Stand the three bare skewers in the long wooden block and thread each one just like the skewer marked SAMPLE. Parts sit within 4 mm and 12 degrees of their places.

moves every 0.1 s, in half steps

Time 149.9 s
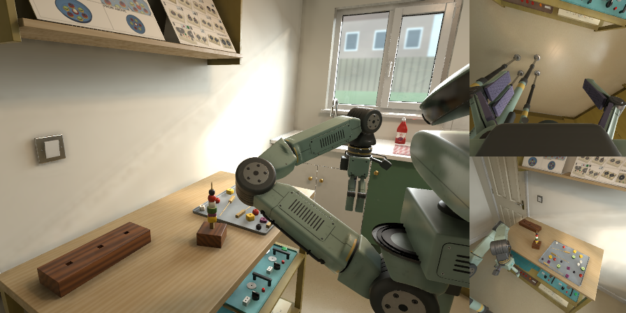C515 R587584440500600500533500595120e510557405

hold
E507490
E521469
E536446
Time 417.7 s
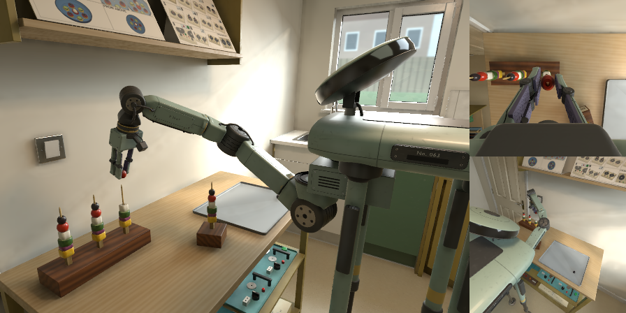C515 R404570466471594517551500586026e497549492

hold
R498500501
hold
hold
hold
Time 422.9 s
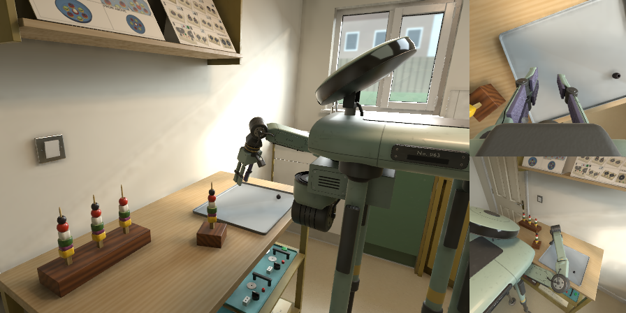C515 R509600532478594526577500564035e605572521

R581528570500508497500
R579530569500510500500
R579530567500510500500
R580532568502510499500
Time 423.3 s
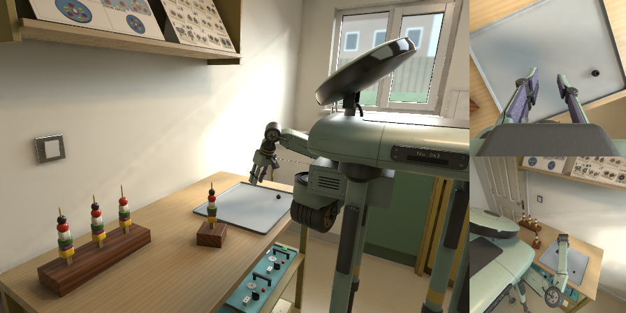C515 R526607546479594527581501559035e619582513

R577534568502510499500
R577538568502510499500
R575538564500508500500
R574538563499508498500
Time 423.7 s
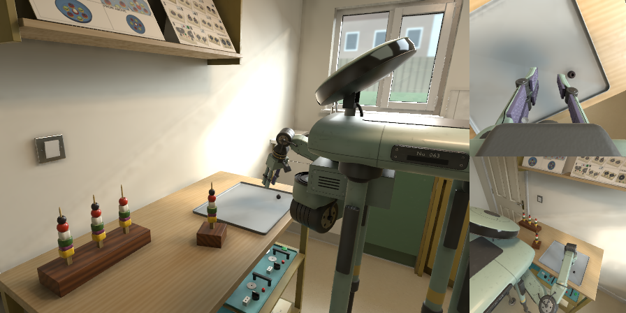C515 R542615561481594529584501554035e628590506

R573538561500510497500
R556530548502508499500
R536520531
R519510516502502499500
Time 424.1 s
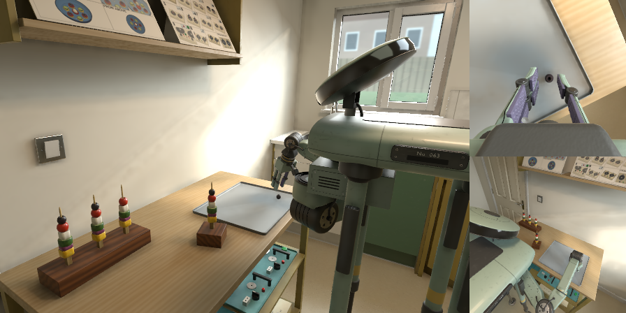C515 R553621570483594529587500550035e631595501

hold
hold
hold
hold
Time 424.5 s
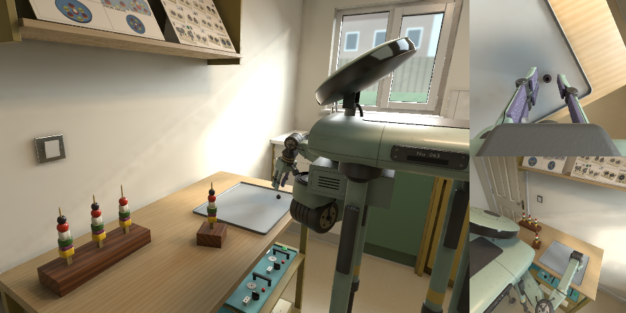C515 R553621570483594530587500550035e631595501

R497514500
R499532498
R499544498
R500548500
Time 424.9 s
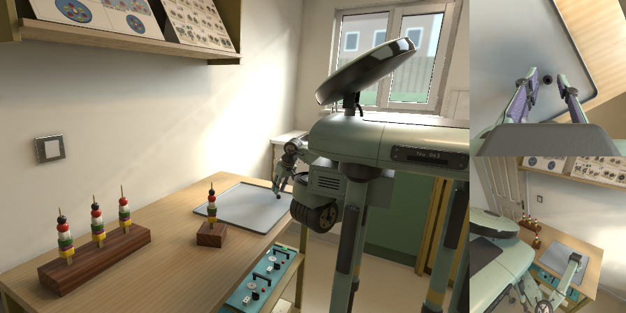C515 R553628570483594530587500550035e632598500

R500542500
R500530500
R502514499
hold
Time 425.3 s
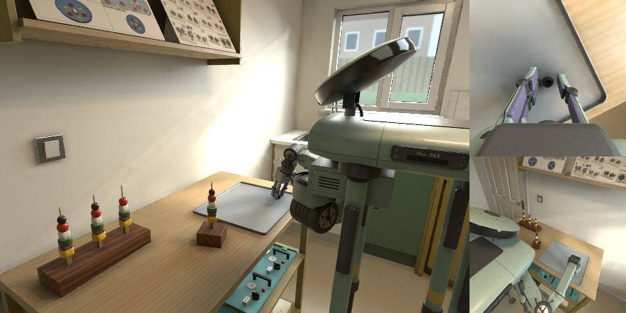C515 R553633570483594530587500550035e632602499

R500500500
R500500500500500500483
hold
R500500500
hold
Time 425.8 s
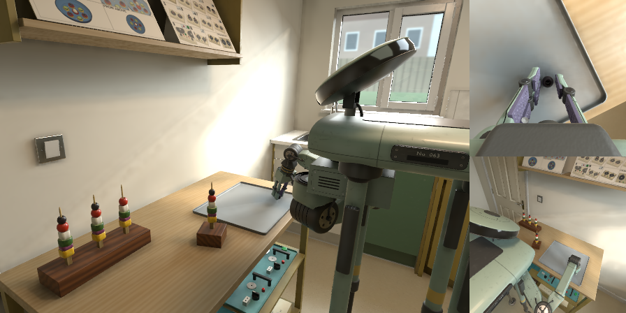C515 R553633570483594530587500550028e632602499

hold
hold
hold
R500500500500500500497
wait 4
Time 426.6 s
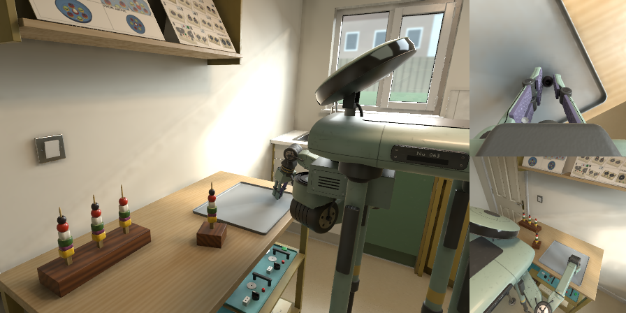C515 R553633570483594530587500550020e632602499

R500476500
R496450498500498500500
R482428488500496500500
R463422475500494500500
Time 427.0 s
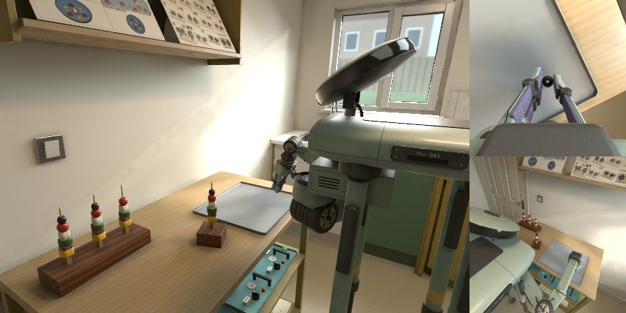C515 R550621568483594530586500551020e632596501

R438434458500492500500
R423458447500492500500
R413468439498492501500
R413472439498492501500
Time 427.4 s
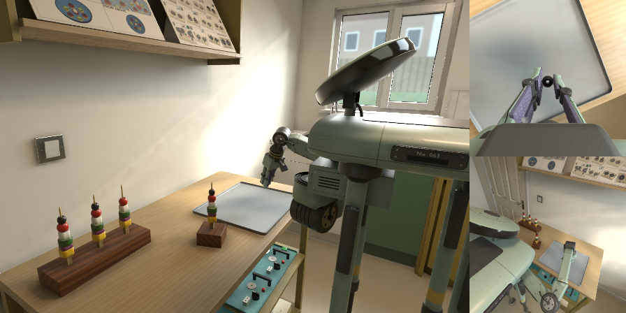C515 R534612556481594529583500556020e626588508

R413474439500490500500
R412472438500490500500
R411472440498490501500
R410472439498490501500
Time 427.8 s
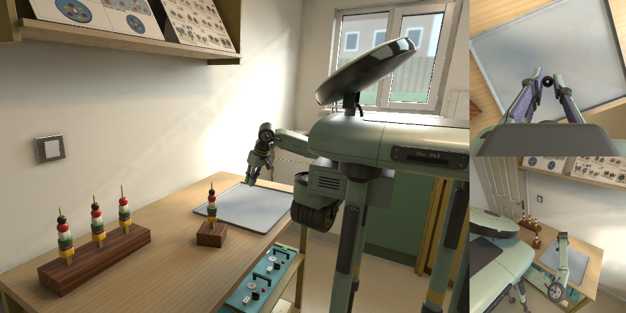C515 R518607545480594527579499561020e614579516

R410472439500492500500
R413472439500492500500
R414472441500492503500
R413472439500490503500
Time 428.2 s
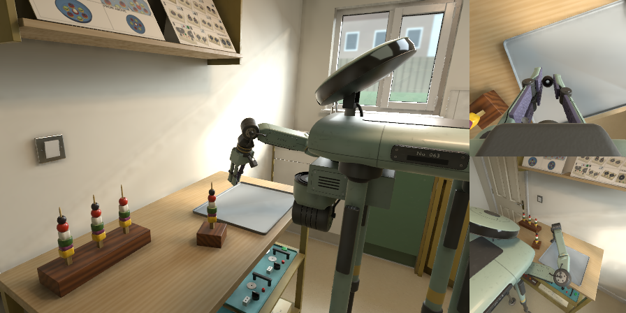C515 R496600530478594526575500566020e598570524

R412472438498490501500
R412472438498490501500
R410472439500492500500
R414472441500492500500
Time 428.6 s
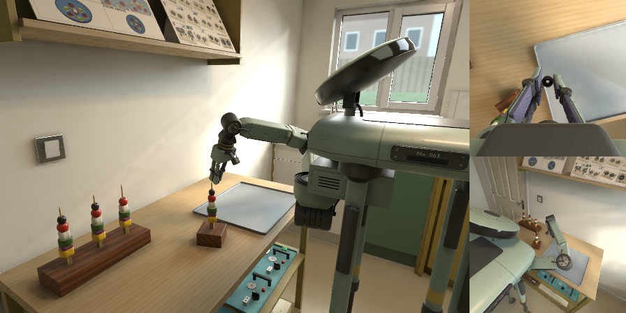C515 R480595519477594524571499570020e578561527

R412472438501490502500
R413472439500490503500e402476496
R413472439498490501500e391500501
R414472441500492500500e391500494
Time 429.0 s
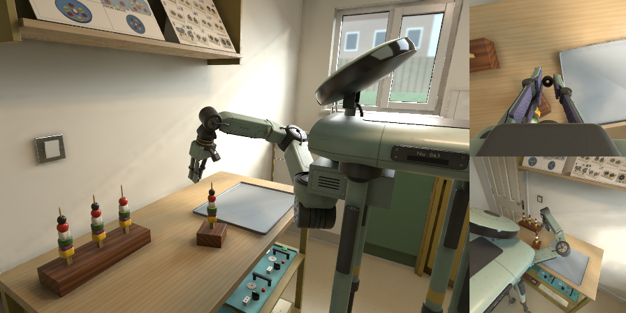C515 R461588505475594522566500575020e556556527

R414474441501492502500
R412472438501492502500
R412470438501490502500e398492467
R411470440500490503500e395508466
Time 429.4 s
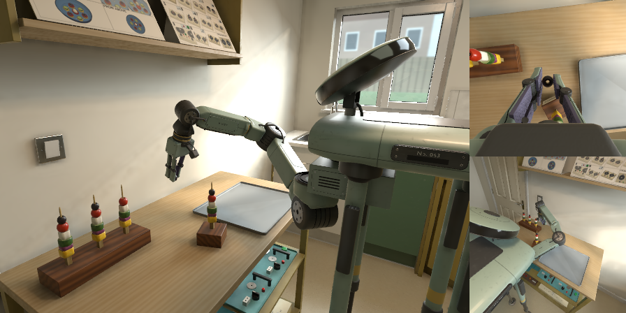C515 R440581491473594521560499580020e533552521

R412474442500492503500e404502458
R413474439501492502500
R414472438501490502500
R413472439501490502500
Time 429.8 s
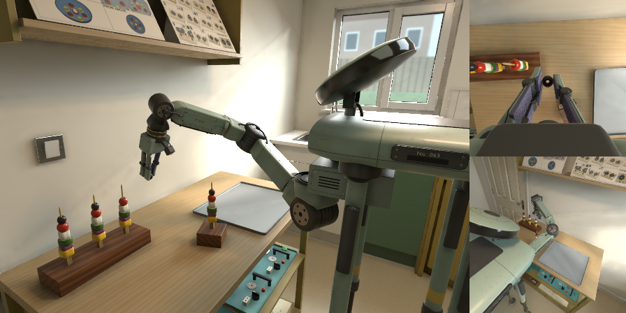C515 R421576478472594519555499583020e513551510

R412472442501492502500
R416474444500492503500
R436478455500494503500
R455484471501494502500
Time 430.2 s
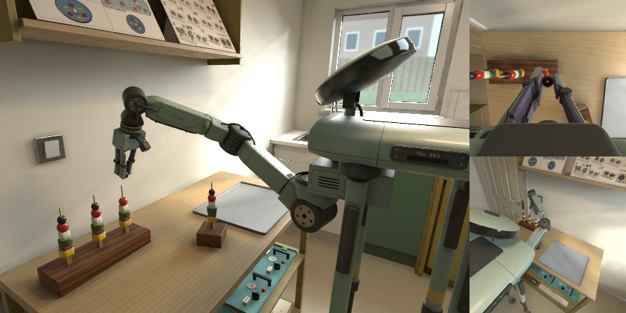C515 R406571467472594517552500586020e498549494

R476492487
hold
R500500500500500503500
hold
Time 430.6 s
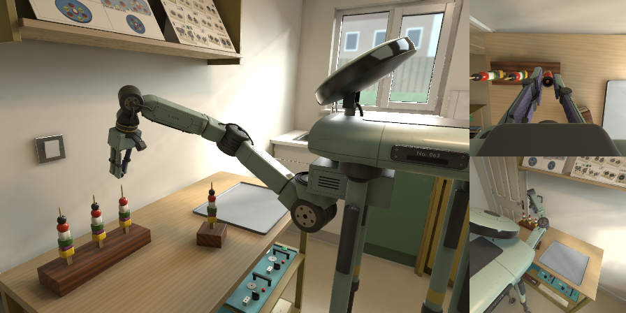C515 R404570466471594517550500586020e496549491

hold
hold
R500518503
R500536503
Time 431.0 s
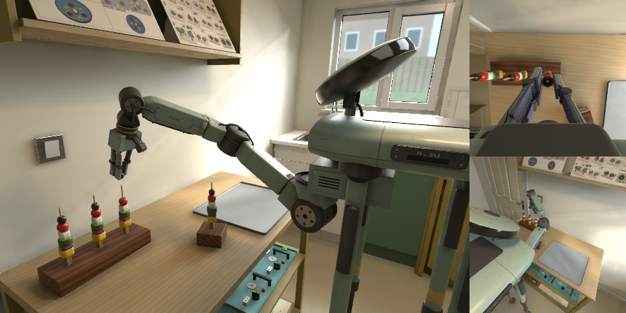C515 R404572466470594517550500586020e496549492

R500542503
R500538500
R500542500
R500550500
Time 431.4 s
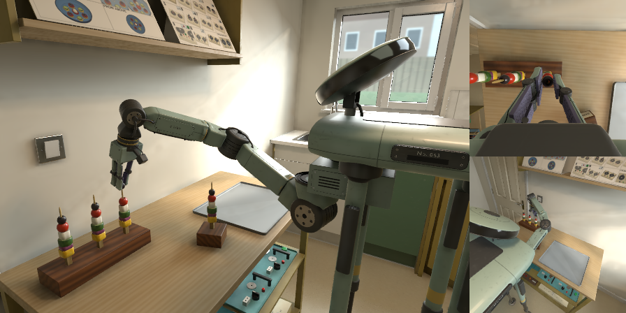C515 R404580466470594517550500586020e497553495

R500550500
R500540500
R500522500
hold
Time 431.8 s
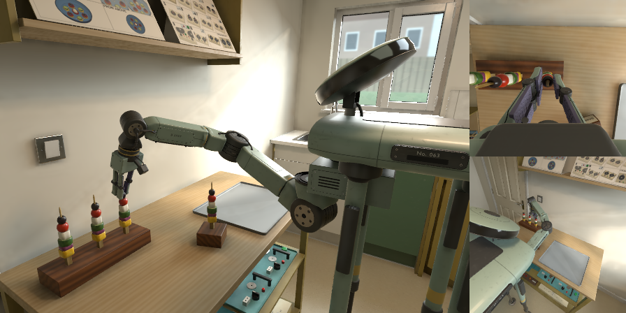C515 R403589466470594517550500586020e497557498

hold
hold
R500500500500500500514
hold
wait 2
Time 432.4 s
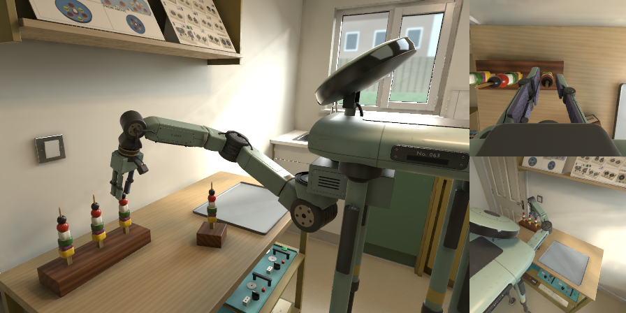C515 R403589466470594517550500586033e497557498

hold
hold
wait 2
R521496488
R543492474
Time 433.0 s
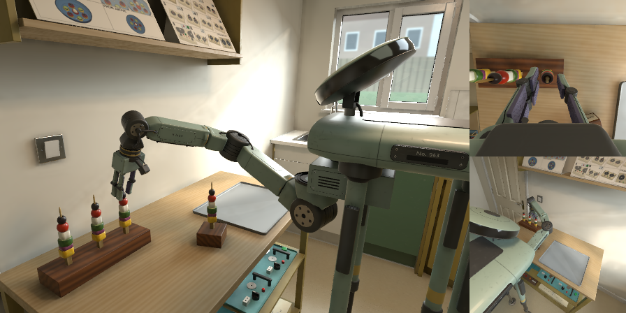C515 R406588464470594517550500586034e498556499

R565486464
R581482452
R589480449
R586480452499500498536
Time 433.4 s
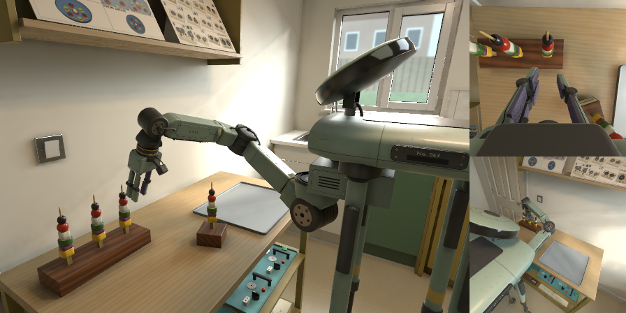C515 R423584454470594517550500586034e505552503

R567484463e517488507
R545490473e508492501
R522496487e502496499
R508498494e499498498
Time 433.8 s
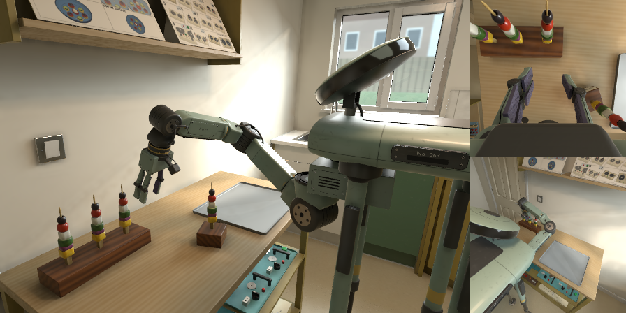C515 R431583450470594517550500586054e508550504

Re496500498
hold
hold
hold
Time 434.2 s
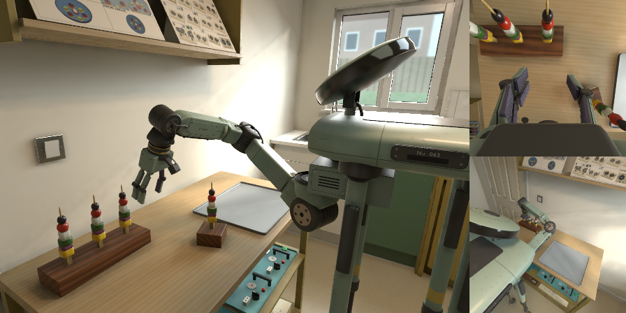C515 R432582450470594517550500586070e507550504

hold
hold
hold
hold
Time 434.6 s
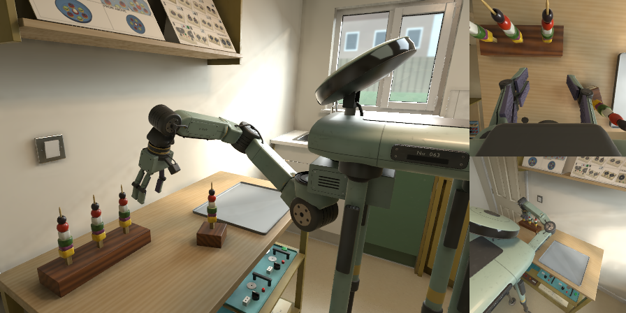C515 R432583450471594517550500586070e507550504

hold
hold
hold
hold
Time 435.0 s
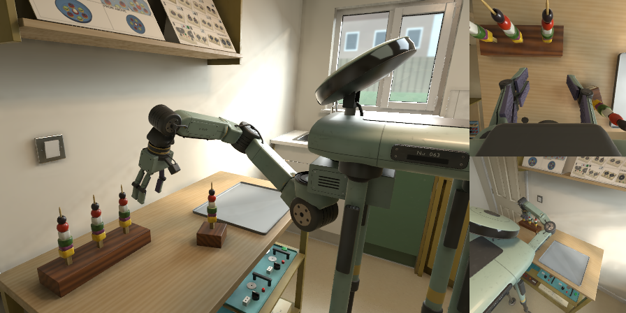C515 R432583450471594517550500586070e507550504

done
